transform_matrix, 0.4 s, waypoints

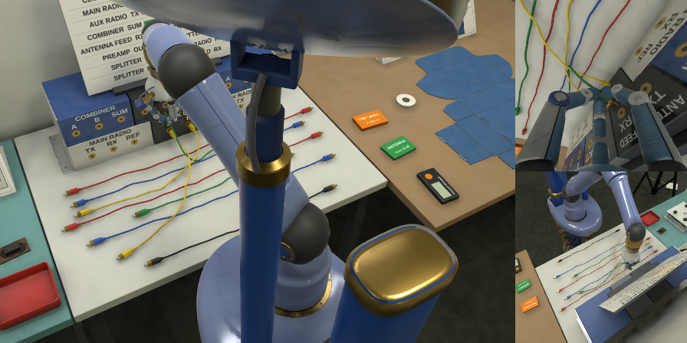R 609 39 129, 8 -1 -100, 100 1 8, 6, tips 0 -12 144, 10 3 145, -10 3 145. Base. Camera -390 350 1024, 59 -34 -73, -49 -87 2
matrix: -0.008 0.997 0.081 0.609 1.000 0.008 -0.007 0.039 -0.008 0.081 -0.997 0.129; gripper: 0.006; thumb: 0.000 -0.012 0.144; index: 0.010 0.003 0.145; middle: -0.010 0.003 0.145
base: 0.000 0.000 0.000

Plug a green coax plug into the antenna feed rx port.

matrix: -0.026 0.994 0.109 0.618 1.000 0.027 -0.008 0.026 -0.011 0.108 -0.994 0.127; gripper: 0.000; thumb: 0.000 -0.009 0.142; index: 0.000 0.000 0.140; middle: 0.000 0.000 0.140
